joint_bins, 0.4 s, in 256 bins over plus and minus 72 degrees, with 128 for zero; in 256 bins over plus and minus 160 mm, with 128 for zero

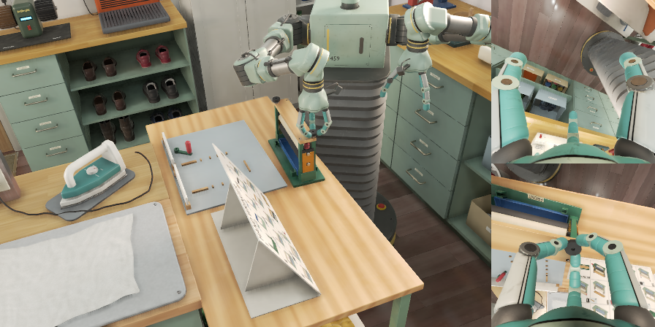R joints 89 17 -68 82 -153 146 174, 543 -74 1092, -1 0 -100, 98 20 -1, 20, tips 0 -18 146, 18 3 145, -13 13 145. L joints 108 47 -80 117 -115 131 -63, 400 212 1154, 0 0 -100, 0 -100 0, 142, tips 0 82 147, 71 -41 147, -71 -41 147. Torso joints 400. Base. Camera 1751 65 1875, -77 -23 -59, -23 97 -9

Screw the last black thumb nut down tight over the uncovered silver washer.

128 128 127 127 129 127 125 43 127 118 131 145 124 134 121 144 134 128 128 128 128 128 128 128 255 128 128 128 128 128 128 128 128 128 128 128 128 128
